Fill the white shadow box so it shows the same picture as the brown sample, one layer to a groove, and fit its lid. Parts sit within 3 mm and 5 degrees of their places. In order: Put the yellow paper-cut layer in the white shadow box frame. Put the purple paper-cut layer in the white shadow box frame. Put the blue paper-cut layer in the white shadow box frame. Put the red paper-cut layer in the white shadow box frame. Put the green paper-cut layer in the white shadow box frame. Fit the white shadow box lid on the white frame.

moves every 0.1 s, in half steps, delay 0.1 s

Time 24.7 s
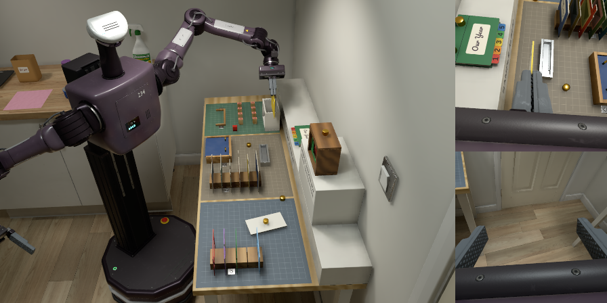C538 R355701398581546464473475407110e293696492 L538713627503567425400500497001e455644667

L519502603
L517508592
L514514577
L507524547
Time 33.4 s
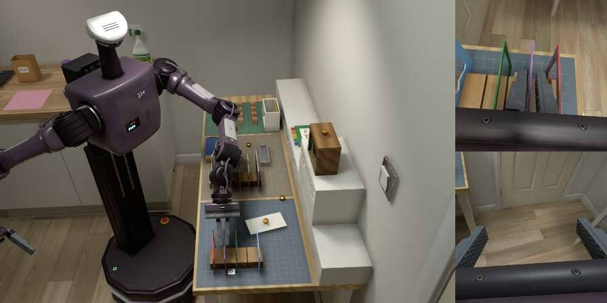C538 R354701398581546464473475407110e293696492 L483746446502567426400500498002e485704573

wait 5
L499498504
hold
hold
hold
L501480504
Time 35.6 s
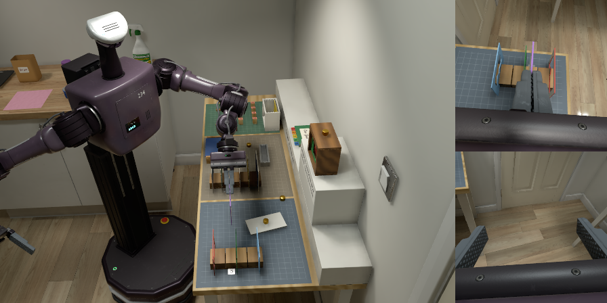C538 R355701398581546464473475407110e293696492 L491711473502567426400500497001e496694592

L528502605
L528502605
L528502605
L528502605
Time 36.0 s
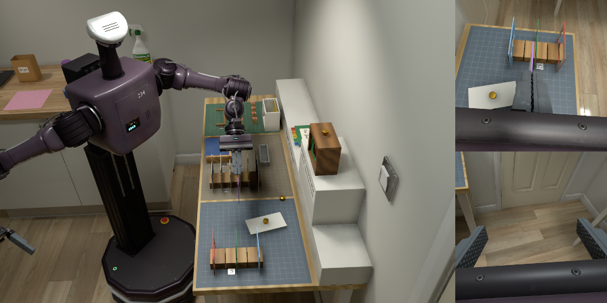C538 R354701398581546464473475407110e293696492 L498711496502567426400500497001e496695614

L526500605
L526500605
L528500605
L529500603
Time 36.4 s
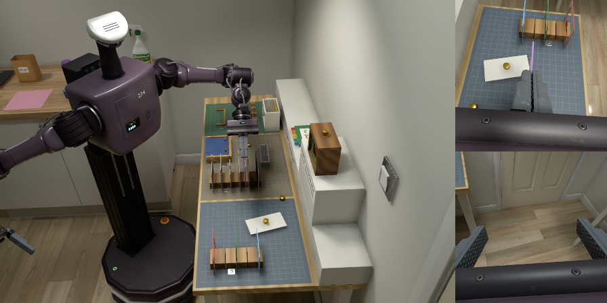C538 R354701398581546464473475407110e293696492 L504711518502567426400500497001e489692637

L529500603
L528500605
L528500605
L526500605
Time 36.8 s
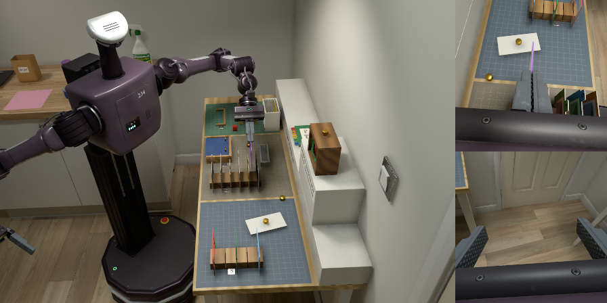C538 R354701398581546464473475407110e293696492 L510711541502567426400500497001e476679659

L526498605
L529498603
L529500603
L529500603
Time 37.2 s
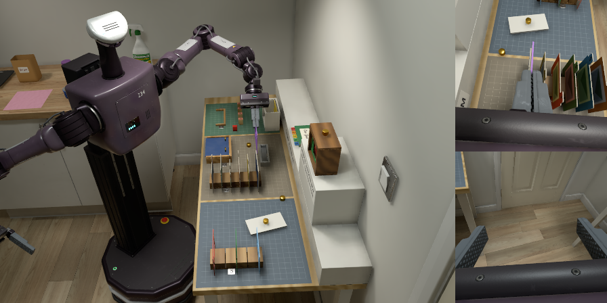C538 R354701398581546464473475407110e293696492 L516711563502567426400500498001e460658669

L530500606
L528500605
L528500605
L526500605
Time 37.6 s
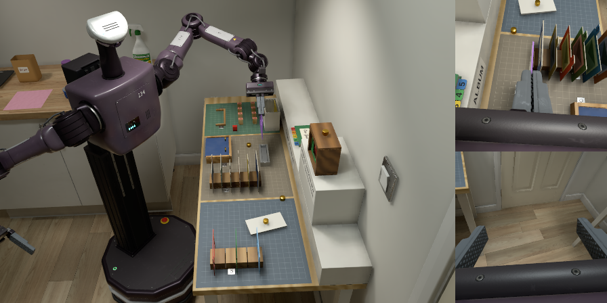C538 R354701398581546464473475407110e293696492 L523711586502567426400500497001e450648671

L527500603
L527500603500498500500
L527500603
L527500603
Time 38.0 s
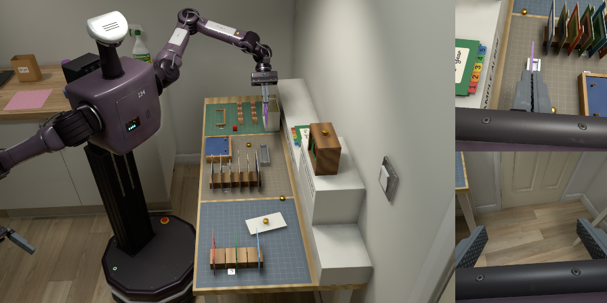C538 R354701398581546464473475407110e293696492 L529711609503567426400500497001e447644670

L529500602
L529500602
L527500603
L527500603
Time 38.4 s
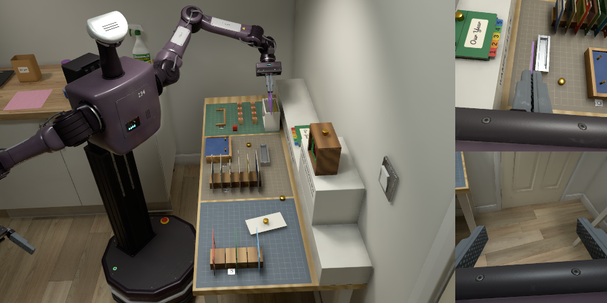C538 R355701398581546464473475407110e293696492 L535711632503567426400500497001e452641667

L526504597
L519516574
L513530550
L504536526
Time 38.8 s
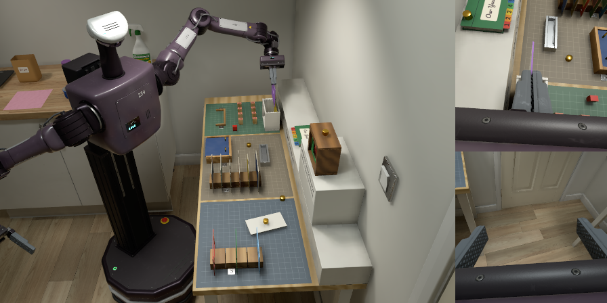C538 R355701398581546464473475407110e293696492 L540715648502567426400500497001e460645665

L500534508
L498520501
L498504500
hold
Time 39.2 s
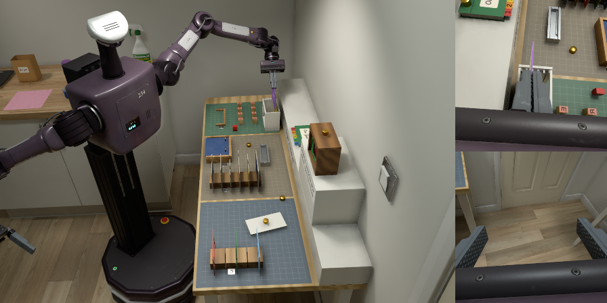C538 R355701398581547464473475407110e293696492 L540720650502567426400500497001e461647665

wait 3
L498498500
hold
hold
L496506499
L496514499
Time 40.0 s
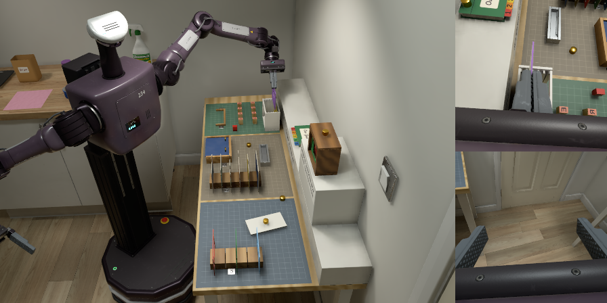C538 R355701398581547464473475407110e293696492 L540720649503567426400500497001e461647665

L498520500
L498524501
L498536501
L498548500
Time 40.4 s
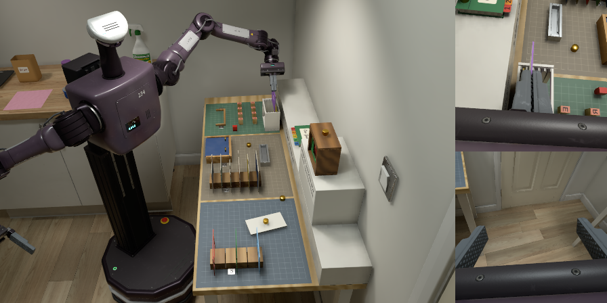C538 R355701398581547464473475407110e293696492 L540725649503567426400500497001e462650666

L498560500
L498566500
L498554501
L498536501
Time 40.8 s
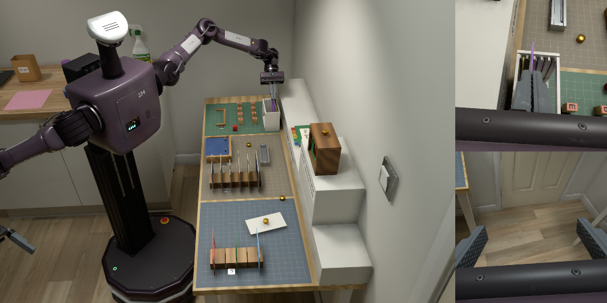C538 R355701398581547464473475407110e293696492 L540738649502567426400500497001e465657666

L498520500
L498510500500500500512
L498504500
L498500500
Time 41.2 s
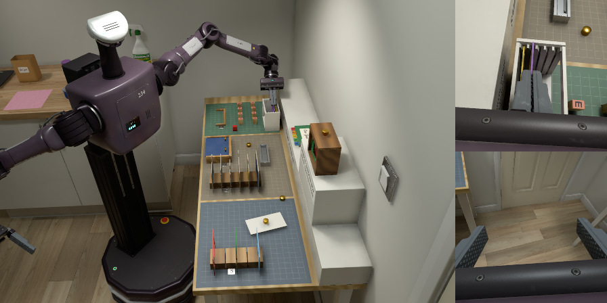C538 R355701398581547464473475407110e293696492 L540743649502567426400500497001e466660666

hold
hold
hold
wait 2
L498478500
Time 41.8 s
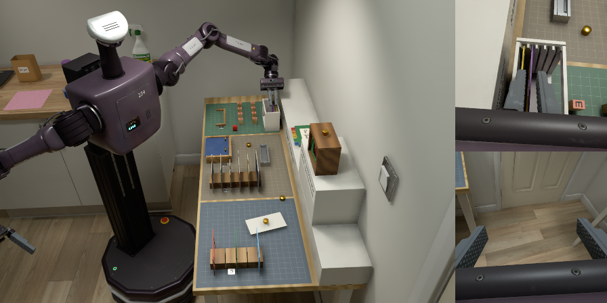C538 R355701398581547464473475407110e293696492 L540743649502567426400500497013e466659666

L497456495
L494444472
L487446441500500500511
L485464416e471476510
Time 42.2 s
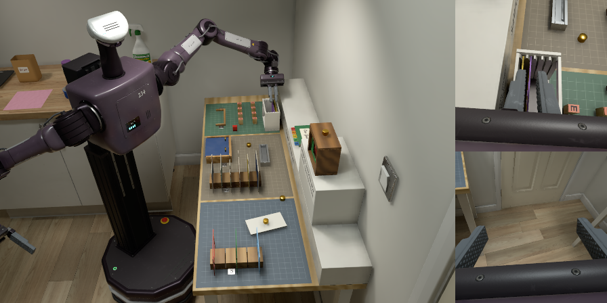C538 R355701398581547464473475407110e293696492 L540734645503567426400500497013e462652666

L484486402
L483498397
L483500397
L483500397
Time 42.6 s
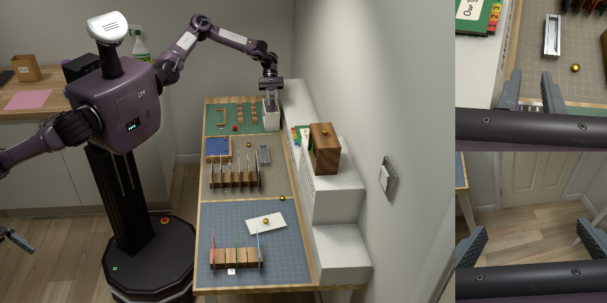C538 R355701398581547464473475407110e293696492 L536731623502567426400500497024e457651669

L483498397
L483498397
L483498397
L483500397
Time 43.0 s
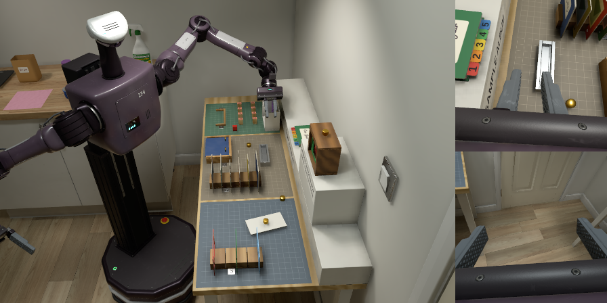C538 R354701398581547464473475407110e293696492 L533731600502567426400500497024e458654669

L483500397
L483500397
L483500399
L483498399
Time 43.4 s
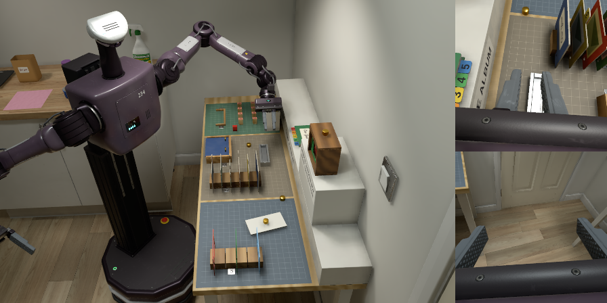C538 R355701398581547464473475407110e293696492 L530732577502567426400500497024e465662667

L483498399
L483498397
L483498397e549582456
L483500399
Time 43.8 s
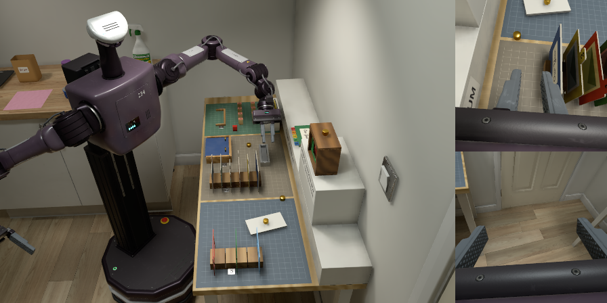C538 R354701398581547464473475407110e293696492 L526732554502567426400500497024e474680660

L483498397
L483500397
L485498398
L483500399
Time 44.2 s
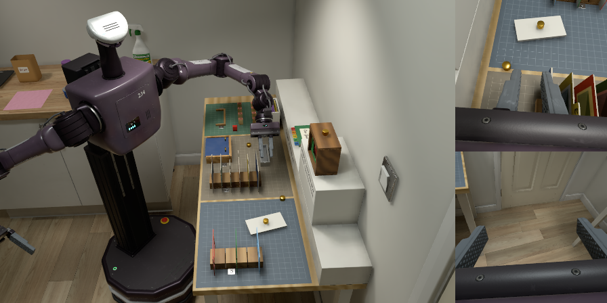C538 R354701398581547464473475407110e293696492 L523732531502567426400500497024e485693645

L483500399
L483498399
L483498399
L485498400
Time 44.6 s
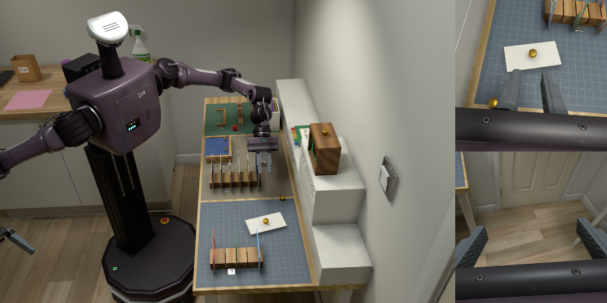C538 R354701398581547464473475407110e293696492 L519732508502567426400500497024e492700625

L485498400
L485498400
L485498400
L485498400
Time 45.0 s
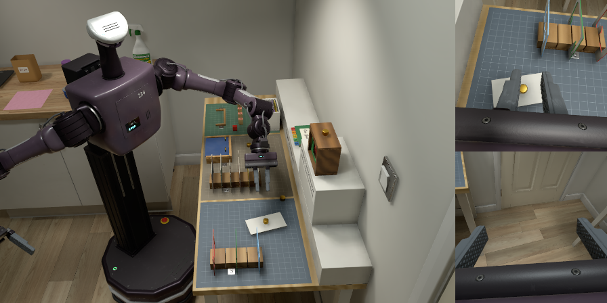C538 R354701398581547464473475407110e293696492 L516732485502567426400500497024e494701604

L484498402
L482500401500502500500
L484500402
L486504404
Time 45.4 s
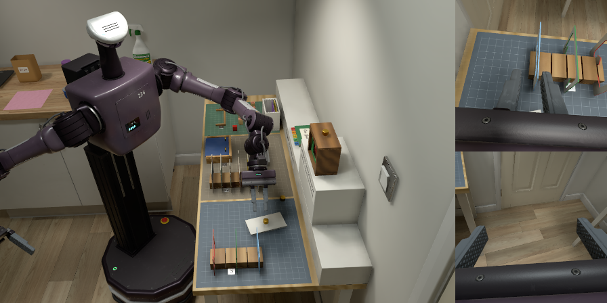C538 R354701398581547464473475407110e293696492 L513732463501567426400499498024e492698582

L487510415
L492520447
L497526479
L500520498
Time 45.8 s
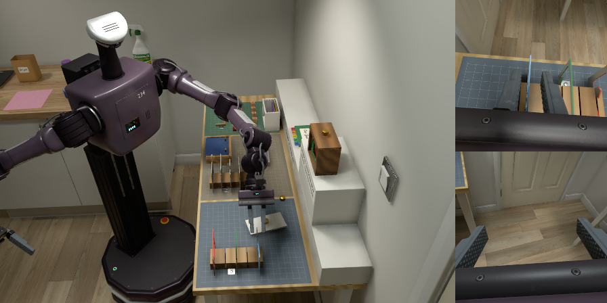C538 R354701397581547464473475407110e293696492 L510736446501567426400500498024e487695569

hold
hold
hold
hold
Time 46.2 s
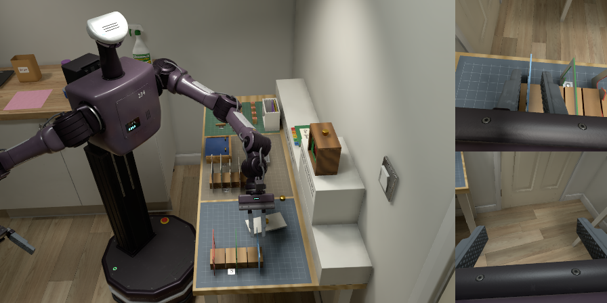C538 R354701398581546464473475407110e293696492 L510738446502567426400500498024e487696569

hold
L501498506
hold
hold
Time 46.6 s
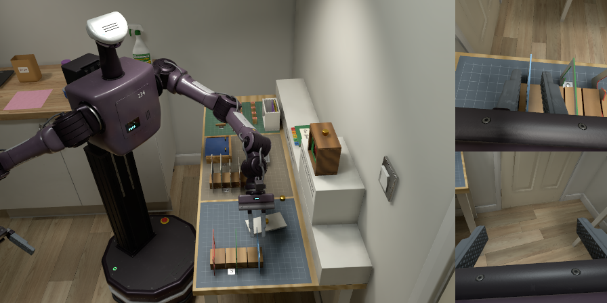C538 R354701398581547464473475407110e293696492 L510738446502567426400500498024e487696570

hold
L499514504
L501530504498498500500
L501536504
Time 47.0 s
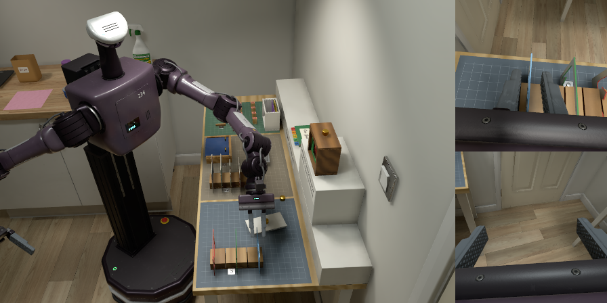C538 R354701398581546464473475407110e293696492 L510740447502567426400500497024e487697570

L499530504500498500476
L497518503
L500506502
hold
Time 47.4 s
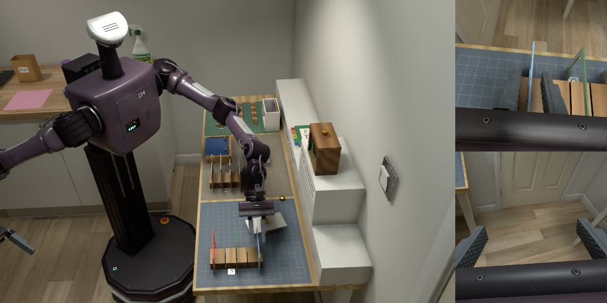C538 R354701398581547464473475407110e293696492 L511746447503567426400500496024e486699570

hold
hold
hold
hold
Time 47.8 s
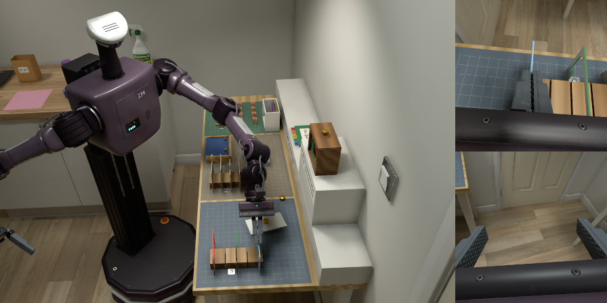C538 R354701398581547464473475407110e293696492 L511746447503567426400500496001e486699570

hold
L499478504
L499456504
L500436502
L499422504e504472491
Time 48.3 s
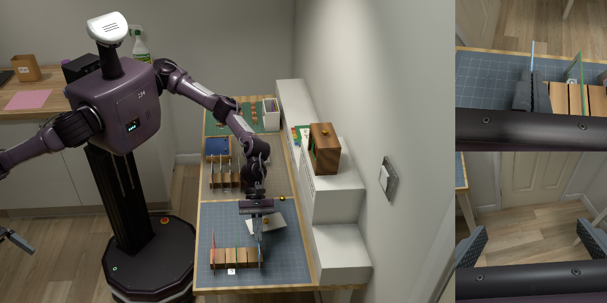C538 R354701398581547464473475407110e293696492 L511740447503567426400500496001e487696570

L499406504
L498398510
L502404533
L508420562
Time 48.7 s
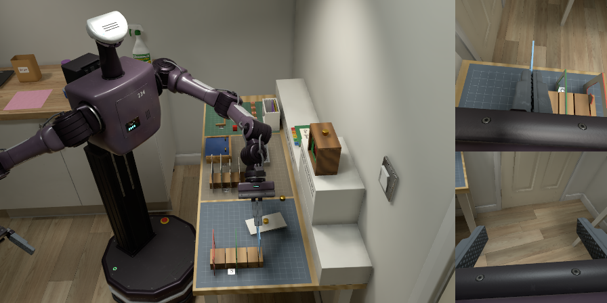C538 R354701398581547464473475407110e293696493 L511720448503567426400500496001e490688572

L512454589
L514482604
L515498610500502500500
L513500610
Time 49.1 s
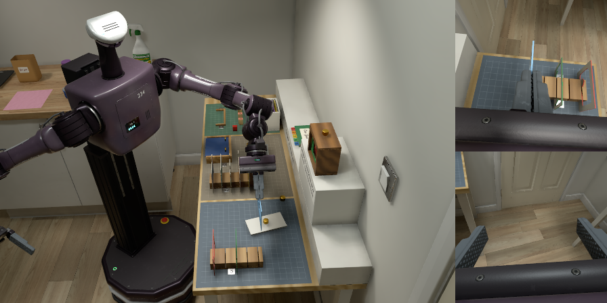C538 R354701398581546464473475407110e293696492 L514711467503567426400500496001e496691589

L511502610
L511502610e499520590
L513502610e493518589
L515502610
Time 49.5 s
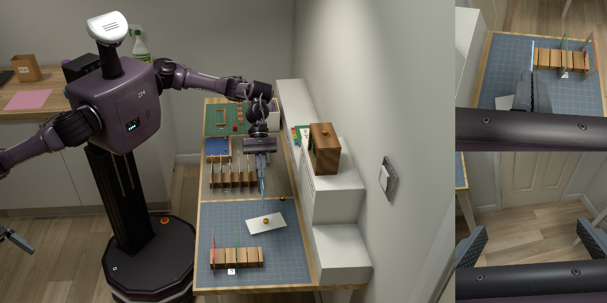C538 R354701398581546464473475407110e293696492 L516711491503567426400500497001e496695610

L514502612
L512500612
L513500610
L513500608
